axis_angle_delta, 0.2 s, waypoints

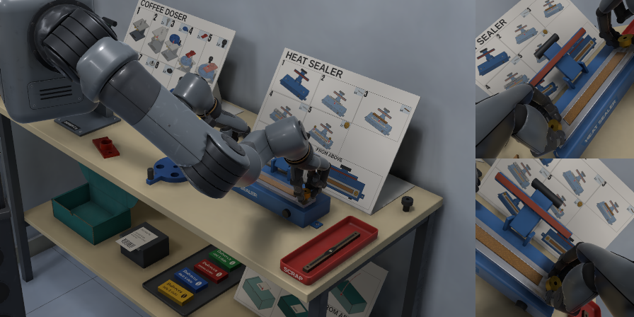R 592 -118 71, -1 -1 -100, 92 39 -2, 16, tips 16 31 123, 25 65 124, 6 62 123, -13 42 57. L 507 96 74, 0 -1 -100, -100 -8 0, 15, tips 19 -32 123, 25 -62 123, 6 -65 124, -14 -42 56. Base. Camera -170 -1378 1001, 37 79 -50, 91 -41 2

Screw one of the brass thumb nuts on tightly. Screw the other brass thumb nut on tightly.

right position: 0.2 0.1 0.1; rotation: -0.01 -0.02 -1.00 46.5; gripper: 0.2; thumb: 0.3 1.8 -0.6; index: -0.1 -0.8 -0.2; middle: 0.0 -0.6 -0.2; ring: 0.0 -0.1 0.1
left position: -0.2 0.1 -0.1; rotation: 0.00 -0.01 -1.00 46.2; gripper: 0.1; thumb: -0.3 -1.5 -0.5; index: 0.0 0.5 -0.2; middle: 0.0 1.0 -0.5; ring: 0.0 -0.1 0.0
base: 0.0 0.0 0.0
